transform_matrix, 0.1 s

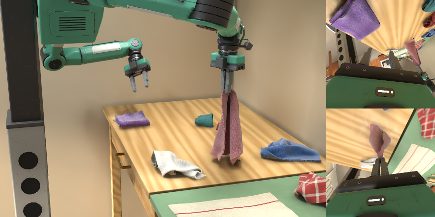R 548 -212 423, -2 -5 -100, 49 -87 3, 5. L 368 330 307, -2 -69 -72, 78 -47 42, 51. Base. Camera -76 -1675 846, 25 92 -30, 96 -26 0
right matrix: 0.871 0.490 -0.025 0.548 0.489 -0.871 -0.047 -0.212 -0.044 0.029 -0.999 0.423; gripper: 0.005
left matrix: 0.628 0.778 -0.025 0.368 0.550 -0.466 -0.693 0.330 -0.551 0.422 -0.720 0.307; gripper: 0.051
base: 0.000 0.000 0.000

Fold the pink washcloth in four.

right matrix: 0.804 0.594 -0.032 0.545 0.588 -0.803 -0.099 -0.198 -0.085 0.060 -0.995 0.457
left matrix: 0.553 0.832 -0.042 0.376 0.549 -0.402 -0.733 0.322 -0.626 0.382 -0.679 0.310
